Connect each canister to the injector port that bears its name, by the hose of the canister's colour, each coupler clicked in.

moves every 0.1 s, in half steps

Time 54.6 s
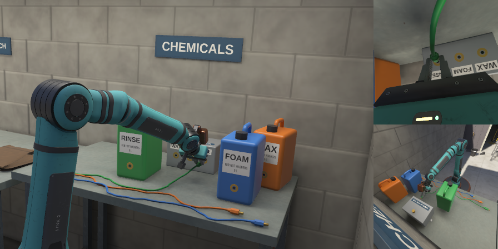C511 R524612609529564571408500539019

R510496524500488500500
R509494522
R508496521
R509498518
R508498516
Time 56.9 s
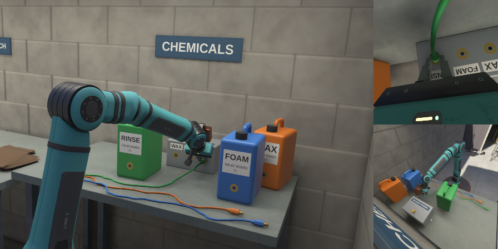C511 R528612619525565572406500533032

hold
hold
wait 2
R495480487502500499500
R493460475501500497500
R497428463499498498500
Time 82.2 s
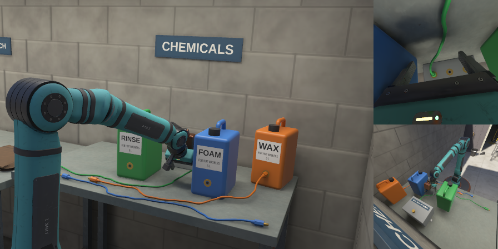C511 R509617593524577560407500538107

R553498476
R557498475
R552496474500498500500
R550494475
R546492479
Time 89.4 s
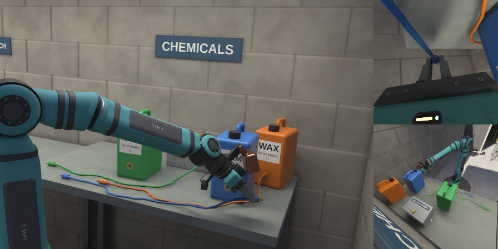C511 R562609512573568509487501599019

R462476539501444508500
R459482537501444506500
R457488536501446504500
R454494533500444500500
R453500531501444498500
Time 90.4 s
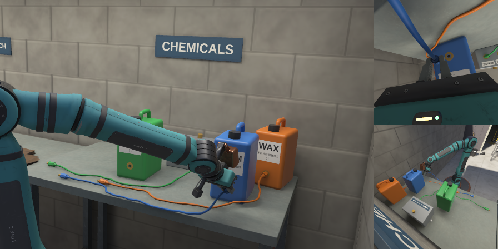C511 R544610526544565562418500557019

R473522533509454496500
R486522530506462498500
R495516523503474501500
hold
hold
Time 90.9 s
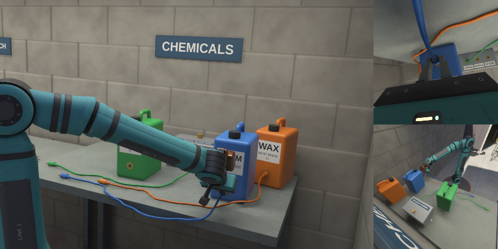C511 R542613531529562572407500538019

hold
R497500499
hold
hold
hold
R500498511
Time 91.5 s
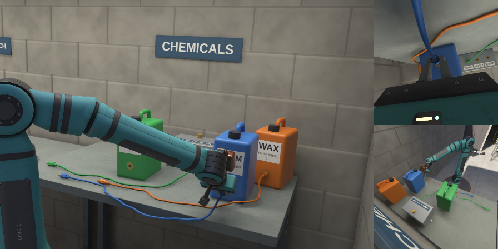C511 R541614531529563572407499538019

R503498523
R505498528
R505496524
R505496517
R508496520
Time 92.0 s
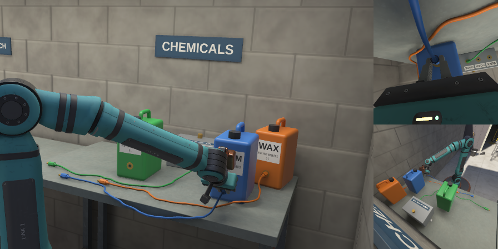C511 R543614536529563572407499538019

R520496550
R531496576
R521496556
R506496521
R497496499
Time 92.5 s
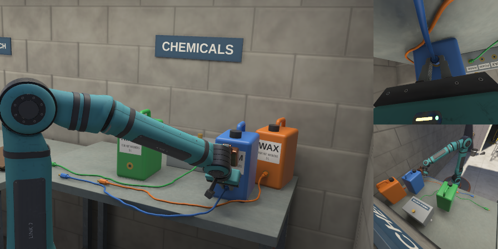C511 R546614544529564571407499538019

hold
R494496496
hold
hold
R497496499500500500500
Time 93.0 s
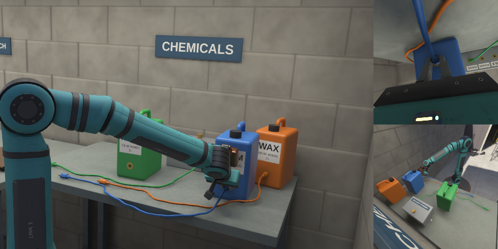C511 R546614544530563572408500538019

hold
hold
hold
R497498499
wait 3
R497498499500500500521
hold
hold
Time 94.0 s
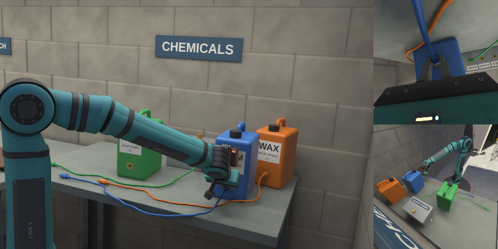C511 R546614544530563572408500538019

hold
hold
hold
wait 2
R488480486500492500500
R473460470500484500500
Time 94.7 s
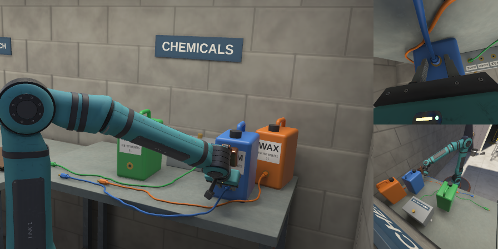C511 R546613543528563572407499536040

R444440458496470501500
R415434461490458502500
R385444482482448504500
R364460507476444502500
R353478532474444502500
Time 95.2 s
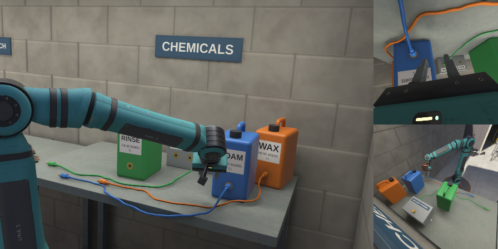C511 R525602539503571570400500504040

R351492546474446500500
R350500552476448498500
R351504554482450499500
R350504553490450498500
R350504553496448501500
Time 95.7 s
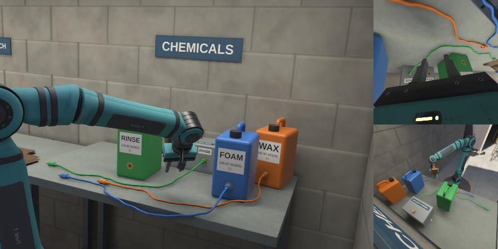C511 R493602550481580556406500467040

R348504551503448503500
R348506547510446506500
R346506545516446512500
R348508544519446516500
R351516544519446518500
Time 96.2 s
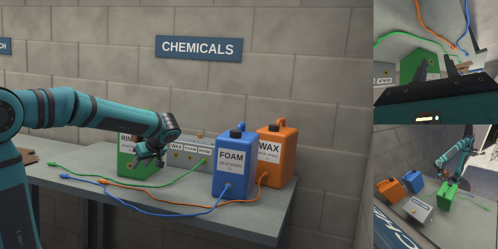C511 R460604560455574550426500433040

R356526541517446520500
R373538538516448518500
R394548533510454515500
R423548524507464510500
R449542516503474505500
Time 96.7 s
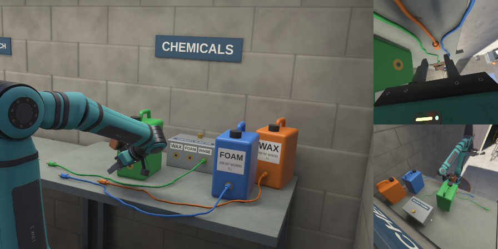C511 R437613568433565536453500412040

R473528509502484503500
hold
R496502500
hold
hold
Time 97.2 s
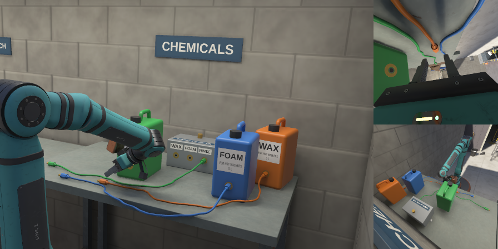C511 R435616569430564533457500410040

R497514499500500500487
R498528501
R500542500
R503544501
R502540499
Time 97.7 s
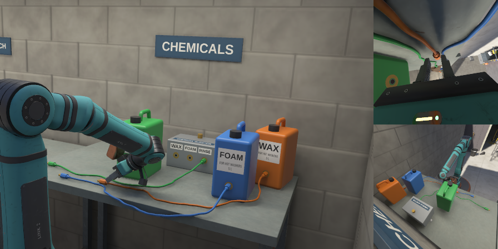C511 R435623569430564533457500410027

R499530498
R491516500
R485506501
R476502505
R472498507
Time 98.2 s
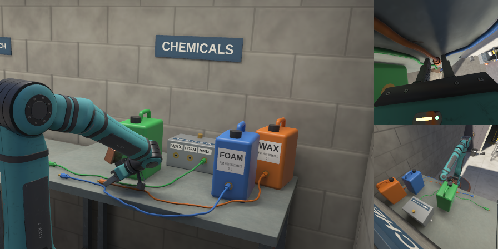C511 R432626570430564533457500410027

R471498509
R476498509
R483498506
hold
hold
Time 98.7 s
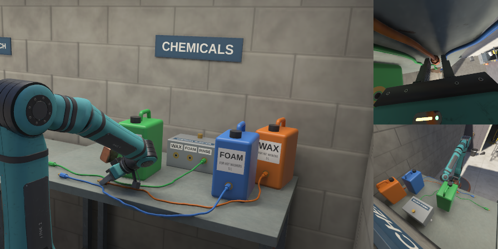C511 R428626571430564533457500410027

R499498498500500500473
hold
hold
hold
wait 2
R498478492495508503500
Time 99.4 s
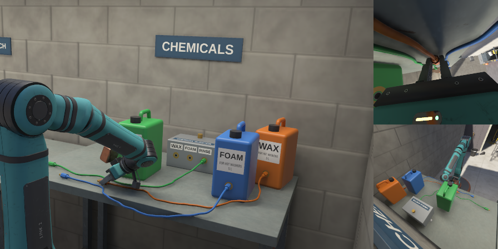C511 R428626571430564533457500410019

R500454482489518505500
R508422471479532508500
R524404465472544508500
R554398461464552510500
R580402462459554511500
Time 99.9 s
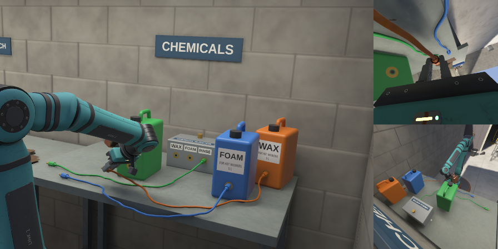C511 R434609565437567540434481427019

R607418463456552513500
R623432471456548512500
R635446486459548518500
R639456505464550523500
R632468531475554531500
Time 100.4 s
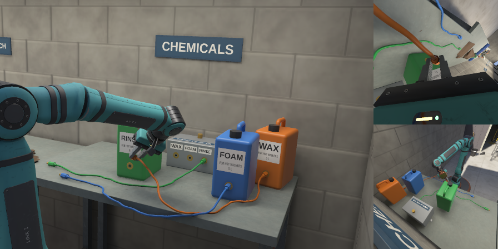C511 R461596562442571541418453466019

R621480557486558535500
R603492580497562537500
R588500598505564536500
R575510610512564535500
R567518620518564532500
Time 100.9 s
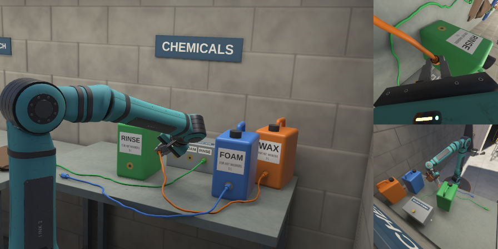C511 R482595581449555566428431503019

R558528628520564528500
R549538633520562525500
R539548634519556522500
R529558631516548519500
R517562616512536513500
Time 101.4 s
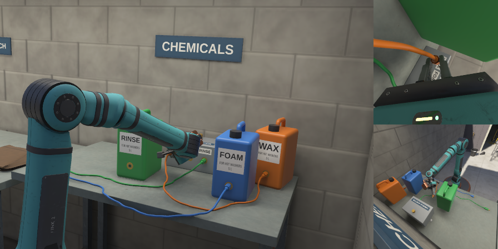C511 R492604609473538589446418519019

R509560598508526510500
R500550575506516504500
R497540555503510503500
R496522530
R497510512
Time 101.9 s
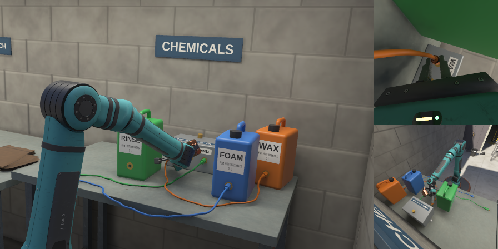C511 R492614623481534592452415522019

hold
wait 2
R501498502
R504496509
R506498519498502501500
R508498523
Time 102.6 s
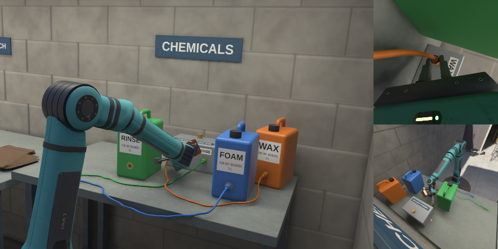C511 R493614625481535592452415522019

R507498521
R506498517
R506496517
R509496524
R515496531
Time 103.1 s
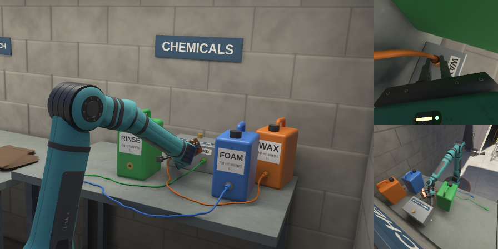C511 R495614629482535592452415523019

R515498533
R515498531
R512498525
hold
R505498511
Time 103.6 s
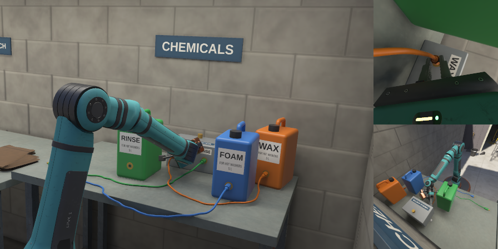C511 R496614632480536591452415522019

R501498502
R500498500
hold
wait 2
R499496498500500500500
hold
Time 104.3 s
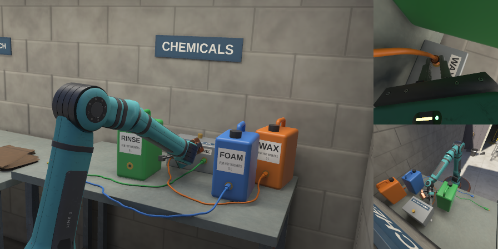C511 R496614632480535592452415522019

hold
hold
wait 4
R498496496500500500521
hold
hold
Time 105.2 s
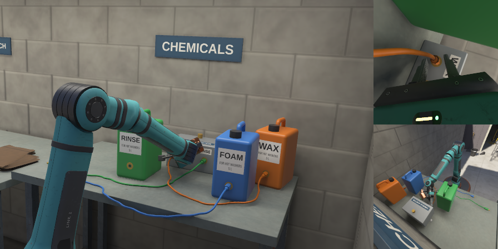C511 R495614632480535591452415522040

hold
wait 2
R500488480499500498500
R500478458498498496500
R496462425497492495500
R492452400495486494500
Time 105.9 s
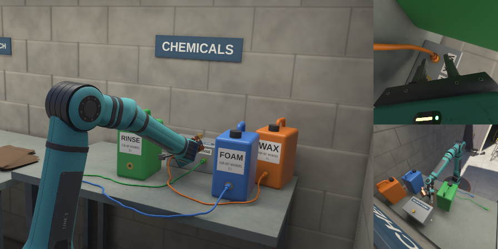C511 R495610624479537591450416522040

R481446379492480493500
R473446368492474490500
R461450365489468489500
R453454364487464488500
R442460365485462486500
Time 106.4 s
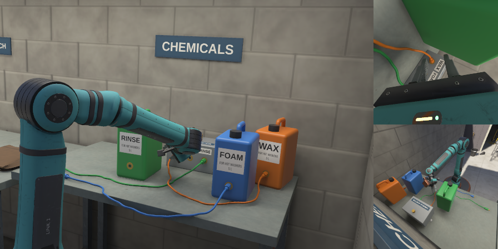C511 R488599596464545582439422516040

R434464367483458484500
R422470371483454481500
R412474377482450479500
R398480390484448476500
R384486405487446471500
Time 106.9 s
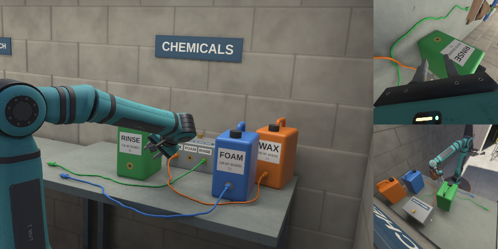C511 R470594569448560560425434501040

R369496428491444468500
R359504447497442466500
R354512472503442466500
R351516493510444467500
R352520513514448469500
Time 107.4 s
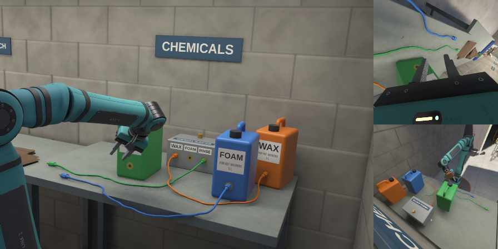C511 R440596561445575538417455467040

R354526525519450471500
R358532536523450473500
R359536540527448476500
R364542546528446478500
R369548547528446479500
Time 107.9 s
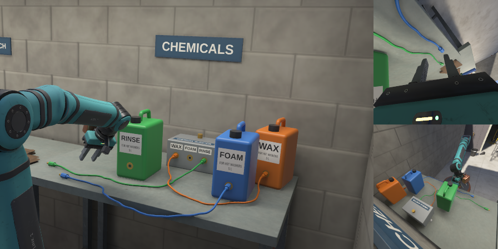C511 R410604569448580531430480432040

R388552547527450482500
R407554544524454485500
R435550537521464488500
R459542529516472491500
R477526517508484495500
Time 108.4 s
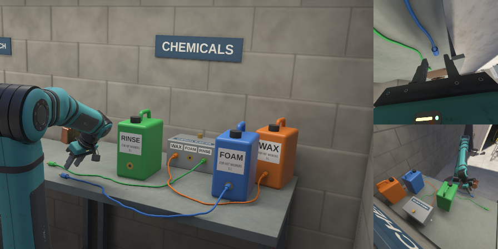C511 R394615578448581528451499413040

hold
hold
R499498498
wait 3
R488510504502502499500
R478522509502504499500
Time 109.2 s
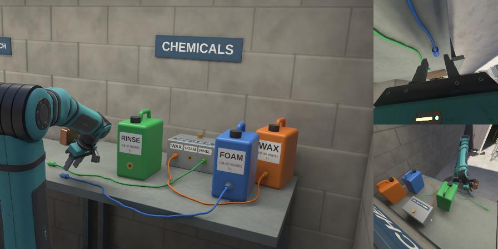C511 R393616579448581528453500412040

R469540514
R471546513500506500500
R476544511
R485536506
R494522501
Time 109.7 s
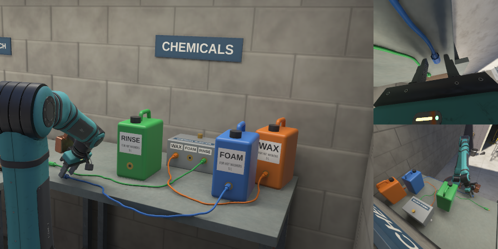C511 R387625582450581529450500414040

hold
hold
R499496498500500500460
hold
hold
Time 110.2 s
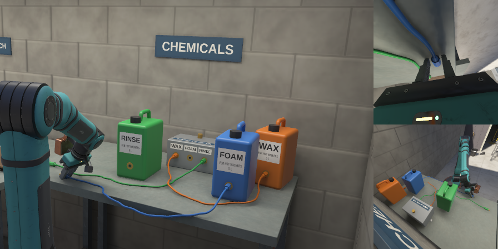C511 R387627582449581529450500413020

R501498497
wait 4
R501498497
hold
hold
R504478495500506500500
R513454490500514500500
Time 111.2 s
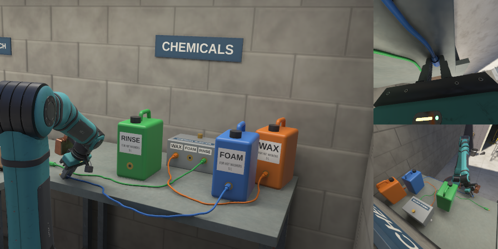C511 R387626582450581530449500414019

R536428482502522499500
R563416473502528499500
R593420467499532498500
R616432462498534497500
R632448460497532497500
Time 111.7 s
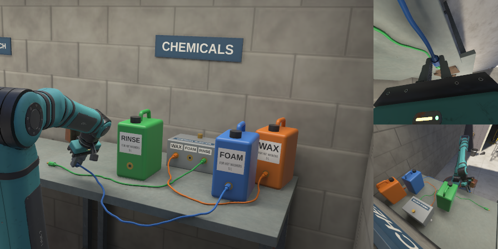C511 R401611577457581539433500426019

R640460458499530496500
R643472457496528496500
R644480459496526496500
R646484461495526496500
R646486462497526495500
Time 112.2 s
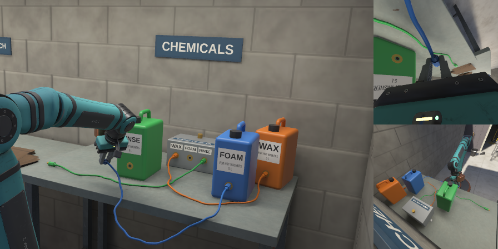C511 R432604568467583545419499441019

R648490469496528495500
R648492476498530496500
R650496488497534498500
R650496500499538497500
R649502523499544497500
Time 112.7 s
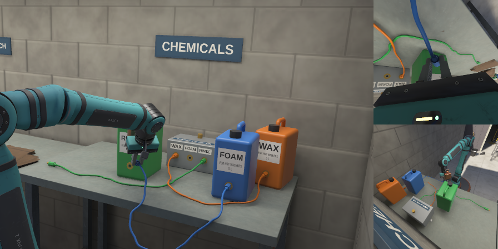C511 R464603564479584550408499462019

R641506547501548498500
R622514577503552499500
R604520601506554500500
R585524618506554499500
R577526628508554499500
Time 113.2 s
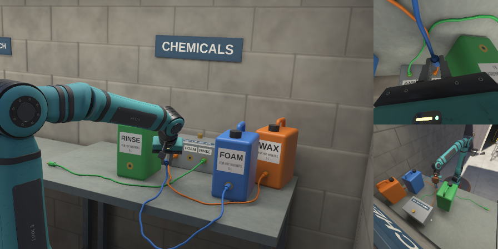C511 R490606580499583556400499499019

R569528631508550498500
R563528628506546498500
R556528617506540497500
R547524602503534497500
R536520581503526497500
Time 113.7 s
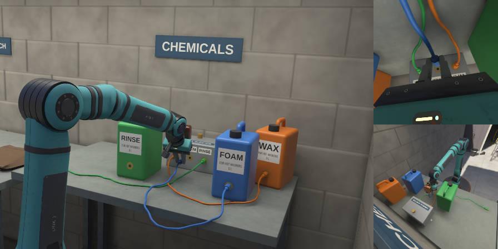C511 R504612606519581555405500532019

R525514561501518497500
R514508535502510499500
hold
hold
hold
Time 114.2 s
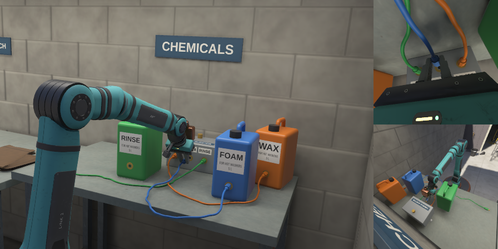C511 R508614614524581554408500540019

hold
R502498506
R506498513498502501500
R509498520
R510500522
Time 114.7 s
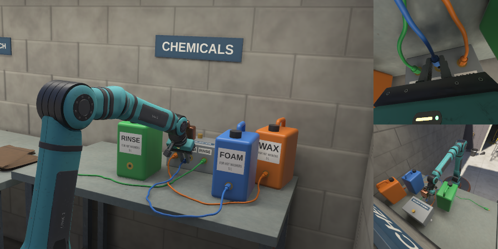C511 R509614617524581553409500541019

R510498522500502500500
R508498518
R507496516
R507496516
R511496524
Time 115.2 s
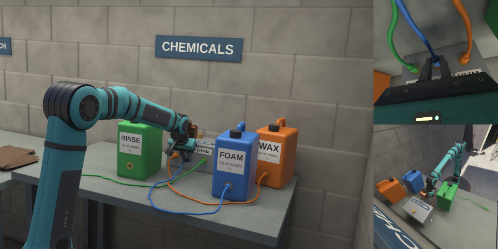C511 R511614621524581553409500542019

R512496532
R516498535
R514498531
R515498528
hold
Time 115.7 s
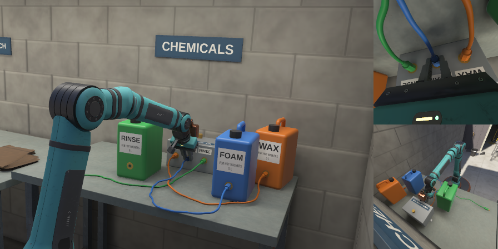C511 R512614624523583551409500541019

R507498510
R503498501
R502498499
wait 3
R498496496500500500500
hold
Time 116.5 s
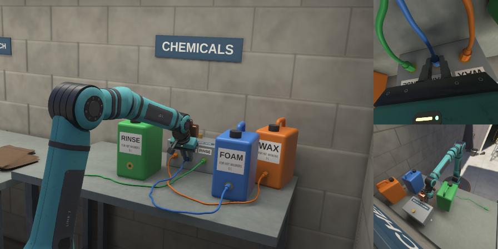C511 R512614624523582553409500541019

hold
hold
R498496496500500500521
hold
hold
hold
